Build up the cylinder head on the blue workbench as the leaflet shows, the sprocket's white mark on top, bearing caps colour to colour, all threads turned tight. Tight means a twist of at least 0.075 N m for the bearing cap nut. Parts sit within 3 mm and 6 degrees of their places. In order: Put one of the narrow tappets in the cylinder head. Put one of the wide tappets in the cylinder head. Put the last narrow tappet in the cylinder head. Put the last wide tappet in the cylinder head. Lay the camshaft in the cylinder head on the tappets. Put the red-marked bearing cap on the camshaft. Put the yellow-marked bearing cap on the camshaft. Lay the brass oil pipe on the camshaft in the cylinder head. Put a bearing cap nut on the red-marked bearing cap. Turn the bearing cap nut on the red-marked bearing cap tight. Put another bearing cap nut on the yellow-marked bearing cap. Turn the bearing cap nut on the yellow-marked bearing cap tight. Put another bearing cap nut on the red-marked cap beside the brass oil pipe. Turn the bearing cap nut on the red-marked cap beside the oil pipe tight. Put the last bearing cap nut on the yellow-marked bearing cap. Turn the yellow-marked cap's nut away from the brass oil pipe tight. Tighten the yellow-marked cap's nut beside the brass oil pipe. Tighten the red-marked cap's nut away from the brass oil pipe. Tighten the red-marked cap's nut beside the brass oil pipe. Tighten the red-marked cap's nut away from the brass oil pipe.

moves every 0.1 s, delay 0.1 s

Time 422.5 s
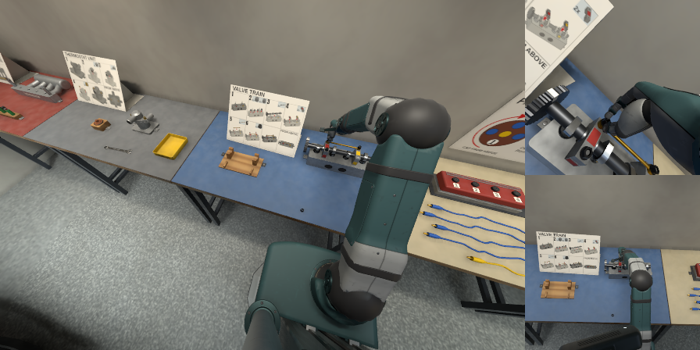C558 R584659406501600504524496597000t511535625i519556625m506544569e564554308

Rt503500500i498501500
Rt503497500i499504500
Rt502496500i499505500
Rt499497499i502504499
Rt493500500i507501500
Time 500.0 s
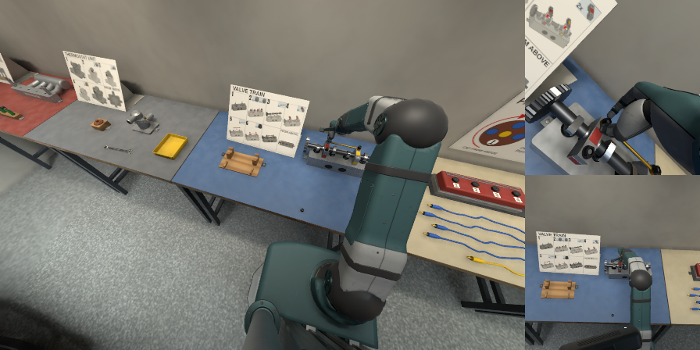C558 R583660406500600501523499597008t516531624i516562625m506545569e564555308

Rt489506500i510495500
Rt495507499i505494499
Rt503509499i499491498
Rt509512498i495488497
Rt510512498i495488497
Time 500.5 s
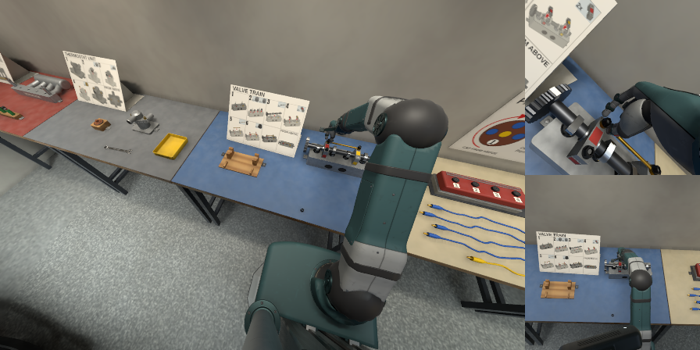C558 R583660406500600501523499597000t504537624i526555625m506545569e564555308

Rt511508499i496492498
hold
Rt510509497i497493496
Rt509510496i497492496
Rt509511496i496492496
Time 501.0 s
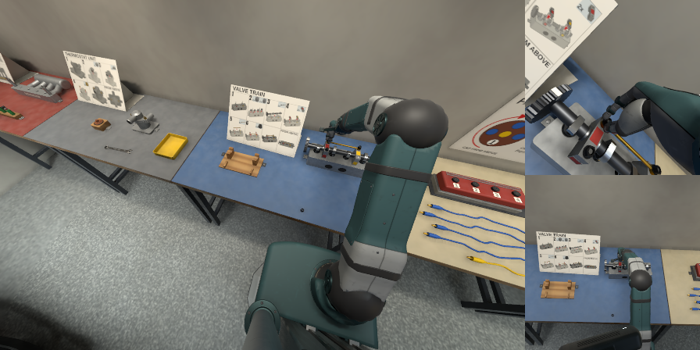C558 R583660406500600501523499597000t510536625i523553625m506545569e564555308

Rt508512495
Rt508513495i497491496
hold
R505500499
Rt497503499i500496498
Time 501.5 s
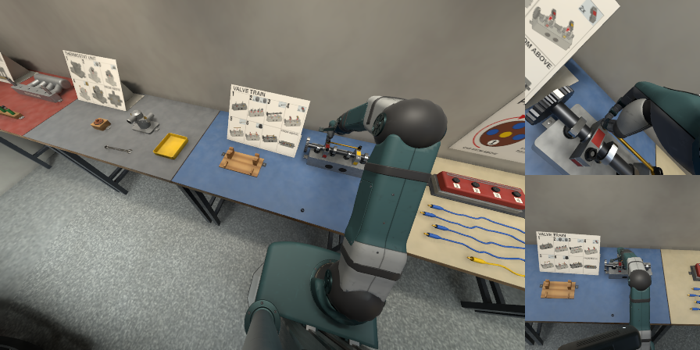C558 R583660406500600501523499597000t520540623i517553624m506545569e564555308

Rt497495501i499505501
Rt497490501i498509501
R505500498t497491501
R502500499
Rt498498500i500502500
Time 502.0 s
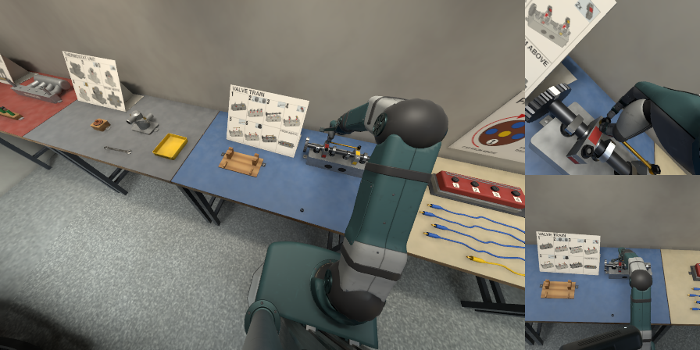C558 R583660406500600501523499597007t517531624i515562625m506545569e564555309

Rt498499500
R499500500t501500500i500499500
Rt500500501i499500500m500500502
R500500500t499500500i500501500
R501500500i500501500m500500502
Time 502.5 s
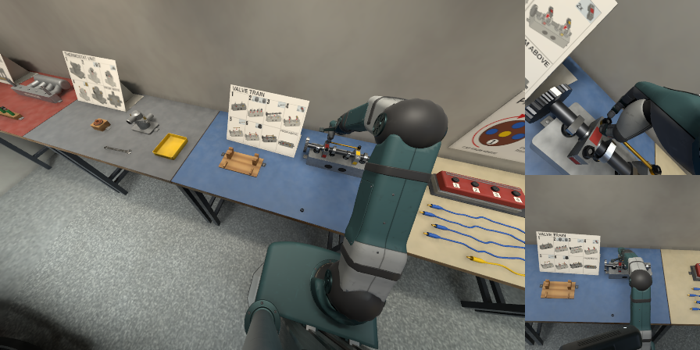C558 R583660406500600501523499597008t517530624i515563625m506545570e564555308

Rt499499500i500501500m500500502
Ri500501500
R500494500
R500483500m500499501
R500475500
R500473500m500499501
